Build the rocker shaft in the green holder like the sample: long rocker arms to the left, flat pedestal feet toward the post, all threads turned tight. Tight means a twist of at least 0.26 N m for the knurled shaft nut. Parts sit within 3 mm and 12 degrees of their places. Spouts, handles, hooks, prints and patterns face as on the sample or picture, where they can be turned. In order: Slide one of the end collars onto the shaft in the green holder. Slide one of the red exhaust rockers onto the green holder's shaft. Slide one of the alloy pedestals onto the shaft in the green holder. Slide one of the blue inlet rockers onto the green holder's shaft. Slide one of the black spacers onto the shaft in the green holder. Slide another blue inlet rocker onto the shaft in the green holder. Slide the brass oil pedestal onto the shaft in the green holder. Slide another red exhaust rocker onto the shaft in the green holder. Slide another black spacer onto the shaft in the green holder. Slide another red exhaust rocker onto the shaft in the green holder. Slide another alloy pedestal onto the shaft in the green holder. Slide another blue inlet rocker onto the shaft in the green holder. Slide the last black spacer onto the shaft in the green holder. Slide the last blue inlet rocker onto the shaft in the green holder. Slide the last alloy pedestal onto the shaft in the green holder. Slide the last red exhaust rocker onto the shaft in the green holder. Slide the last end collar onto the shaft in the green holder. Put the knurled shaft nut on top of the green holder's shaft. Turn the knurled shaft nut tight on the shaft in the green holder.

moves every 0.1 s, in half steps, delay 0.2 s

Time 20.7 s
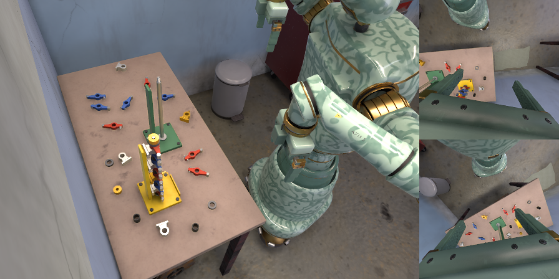C553 R549640454500600501514501401110e544602524 L556660357501600500516500401110e613616316

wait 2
R502500499499502498500
R505502498496504495500e501502506
R509504496492506493500e503500512
R513506494490510487500e503502516 L503498501
R516506491488514483500e501506517 L503498501
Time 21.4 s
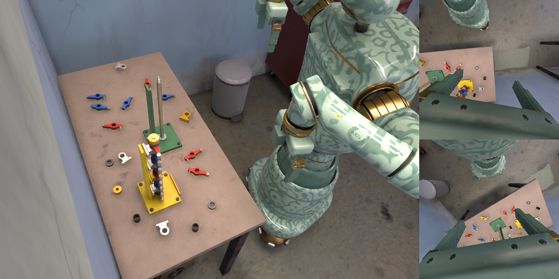C553 R551641454505600497511496401110e544602525 L556660357501600500515500401110e613616316

R518506487486518478500e501508522
R523502483481522473500e504508527
R526498479479528468500e505510531
R529492476476534462500e506512532
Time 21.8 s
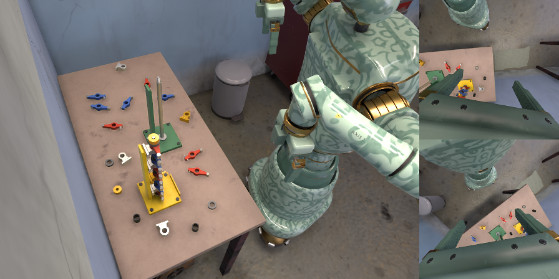C553 R554642451518597485497486401110e545603530 L556660357501600500516500401110e613616316

R528484470476540456500e508512536
R527472463472546449500e509514538
R521460460473554442500e510516542
R510448458474560433500e511518543
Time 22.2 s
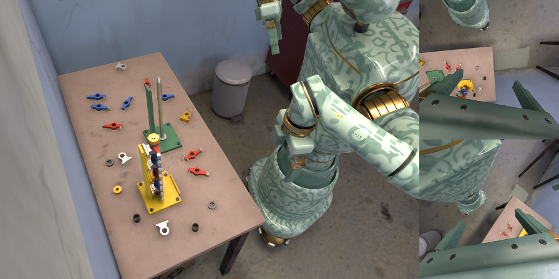C553 R560639444539583460462475411110e547606537 L556660357500600500516500401110e613616316

R492438458472566425500e513520543
R469428461473570418500e516520545
R444422468475574410500e516524545
R417424481475576402500e517530547
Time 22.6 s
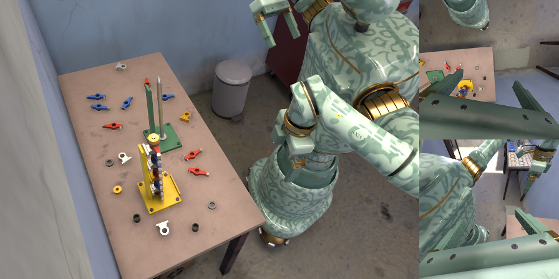C553 R558626435547548425417495445110e549609546 L556660357501600500515500401110e613616316

R391434497476578394500e522528547
R366452515476578390500e523528545
R349474536477578387500e524526544
R340504560476578385500e526528543
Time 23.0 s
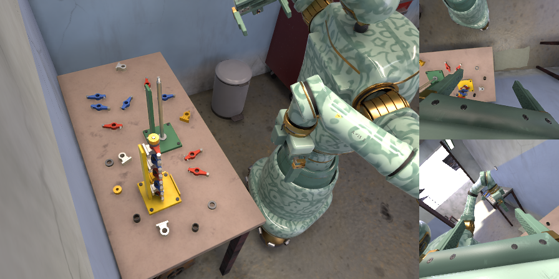C553 R536613434515507401419558492110e554614555 L556660357500600500516500401110e613616316

R343536580475578384500
R356570599475576384500
R375598612477574387500
R403618619477572392500
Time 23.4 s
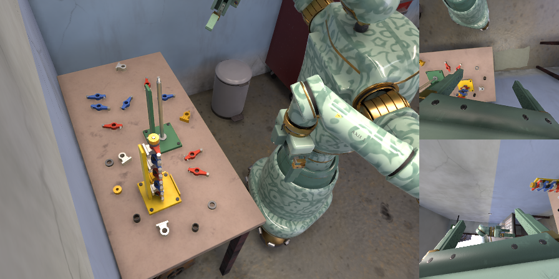C553 R500622453453504412503600503110e559621564 L556660357501600500515500401110e613616316

R434632620479572397500
R466642619484568402500
R494642613486562407500
R520636601488558415500
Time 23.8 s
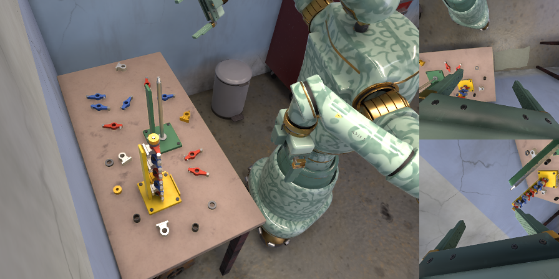C553 R488651479430539440565570470110e566627571 L556660357501600500515500401110e613616316

R539626590491554423500
R553610577496548429500
R560594565498540437500
R562578553499534445500
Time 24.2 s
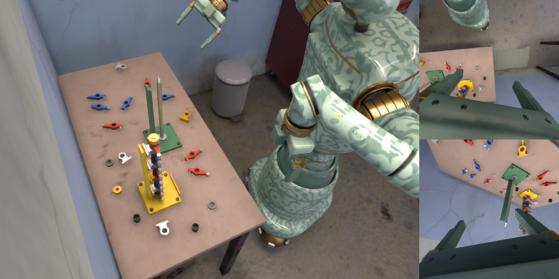C553 R497677497443573462575527439110e571631575 L556660357501600500516500401110e613616316

R558562544501530453500
R551548534500524462500
R542536525502516471500
R532524516502512479500
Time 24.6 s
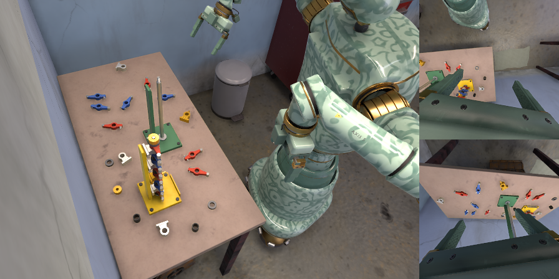C553 R509689506461588471566504425110e575634578 L556660357501600500516500401110e613616316

R519512509501506488500
R508504503
hold
hold
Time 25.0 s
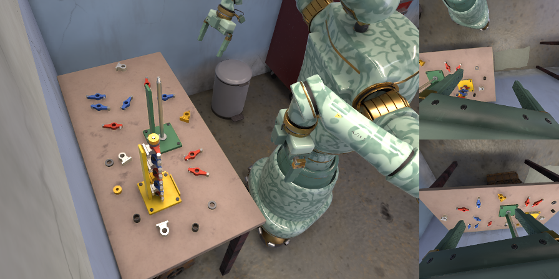C553 R512692507467591473563500422110e576635578 L556660357501600500516500401110e613616316

hold
B502498503
B507493510
B512487517
B517483524
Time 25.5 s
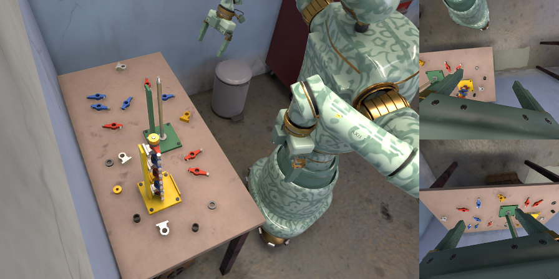C553 R511692507467591473563500423110e573635578 L556660357500600500516500401110e614616317

B521479529
B524476534
B526473538
B528472539
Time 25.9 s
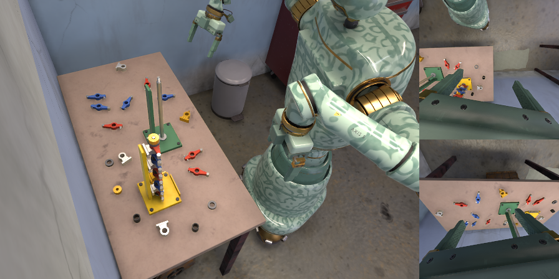C553 R498692504469591471569500428110e552635580 L554660358500600500524500403110e615616322

B529472539
B528473538
B525475536
B522478531
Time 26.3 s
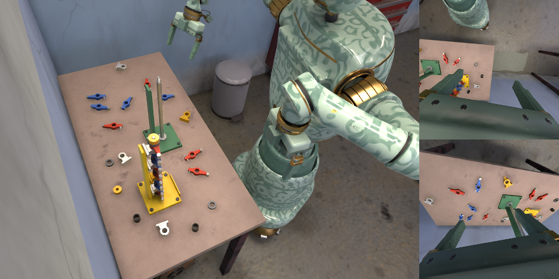C553 R476692496474591467578500437110e523635578 L551660359501600500536500407110e616616330

B518482526
B513486519
B508491512
hold
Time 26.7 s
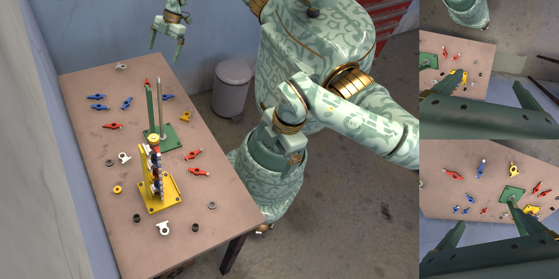C553 R465692490476591465582500443110e504635576 L550660359501600500543500410110e617616336

hold
hold
hold
R499500503500502500500
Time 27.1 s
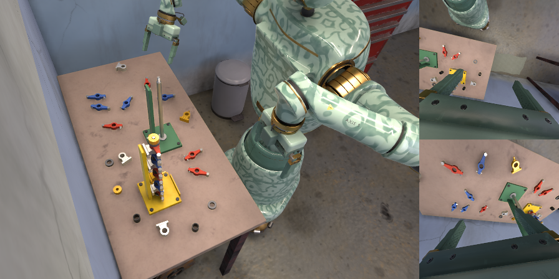C553 R463692489477591465583500445110e502635575 L550660359500600500544500410110e617616336

R501500502
hold
hold
hold
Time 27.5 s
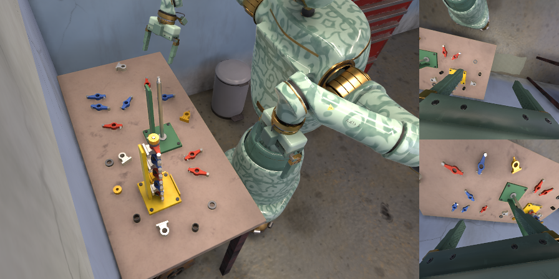C553 R463692489476591465583500444110e503635575 L549660359501600500544500410110e617616336

R500500500 L500500500
R500510500e498524501 L500510500e496516495
R500526500e495554502 L500526500e491538491
R500544500e495570502 L497542499e491552489
R498550501499500498500e494570501 L497550499502500499500e491558489
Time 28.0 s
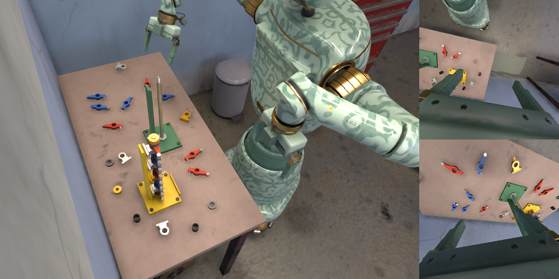C553 R463695489476591465583500444110e502640576 L549663359501600500544500410110e616620335

R500546500e494564501 L500546500e491558489
R500542500500500500500e494558501 L503542501e491556489
R500534500e496550500 L503534501e492548493
R501534502e496548502 L500534500e492548493
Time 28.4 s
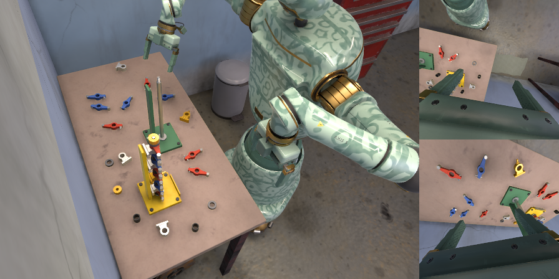C553 R463705489477591465583499444110e501654576 L549673358501600501544500410110e614633333

R503538501e497554503 L501538502e491554491
R503532501e496556502 L503532501e494550492
R503516501e499542503 L504516500e499528498
R503502501499500503500e501516502 L505502502498500501500
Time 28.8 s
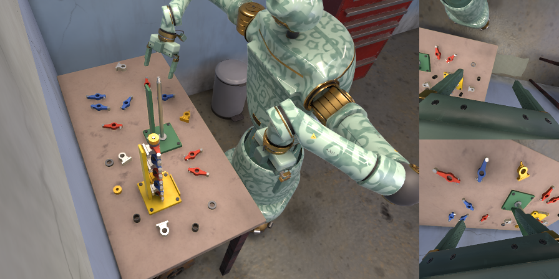C553 R463713489477591465583499444110e500666576 L549681358501600501544500410110e613644331

Re502506499 L503498503
hold
R500502500
hold
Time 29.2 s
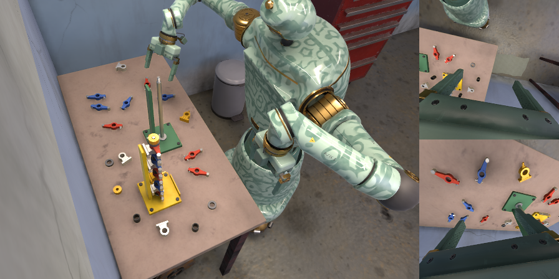C553 R463713489476590465583500444110e500668577 L550681359500600500544500410110e613644331

R501500511500504500500 L496510500501504502460
R503500531500510500500 L486526502498512505460
R503500554499516498500 L473544504496522511460
R503500573499522498500 L464558508494528516500
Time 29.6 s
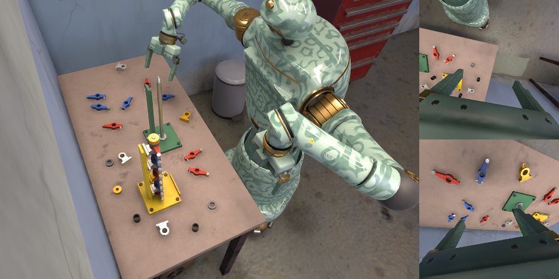C553 R463713491475590465582500442110e503667579 L549683359499600500542500409083e613646331

R503500584500526500500 L459566508495532518500
R504500586502528499500e577474533 L459568506497534517500
R504500575502524499500e570484528 L459568506499536516500
R502500558500518500500 L459568508498536514500
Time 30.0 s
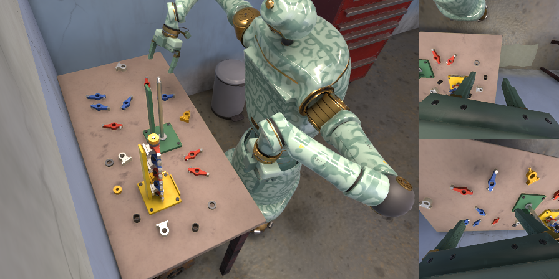C553 R464713509469591471569500427110e519661587 L540698360487599498519500402059e610652329

R501500537500512500500 L459568508500530513500
L457566507501518511500
L459566508500510515500
R500500500 L464568512500506529500
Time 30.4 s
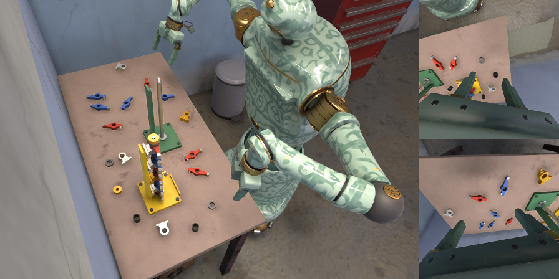C553 R464713518467591474561500421110e527659589 L532711362479598501499501400059e606657328

L470566516501504537500
L473562517502504539500
L473560517503506540500
L473560519503506540500
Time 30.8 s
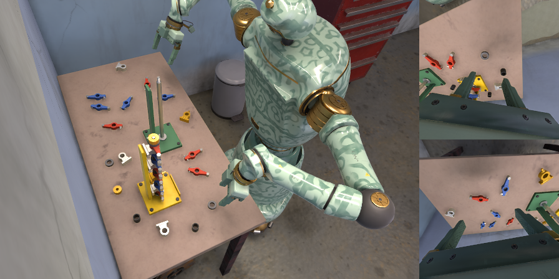C553 R464713518467591474561500421110e527659589 L524725364461592503494500400059e608665327

L480552518502506534500
L484540514502504528500
L491526509502502519500e501514502
L497512503e500502500
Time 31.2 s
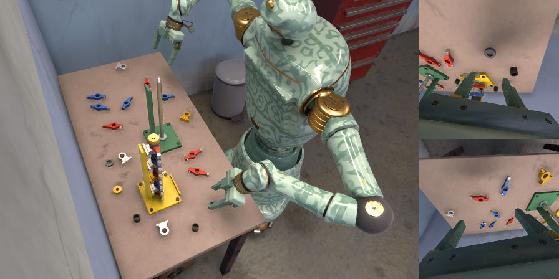C553 R464713518467591474561500421110e527659589 L518737368437577507490500401059e610672328

L498502501
hold
hold
hold
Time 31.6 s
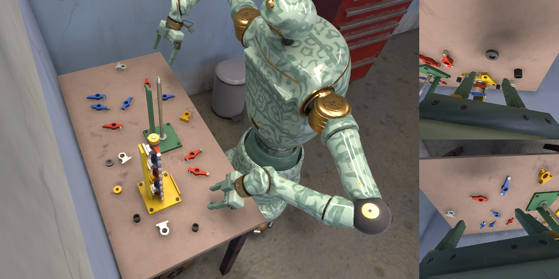C553 R464713518467591474561500421110e527659589 L518739369434575507489500401059e610672328

L503526503
L504552505499502503500
L502560505
L502552504
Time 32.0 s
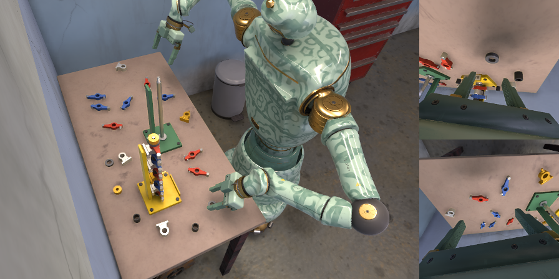C553 R464713518467591474561500421110e527659589 L518745370434574508489500401059e609675328

R501498502 L501530502
L502510499
hold
hold
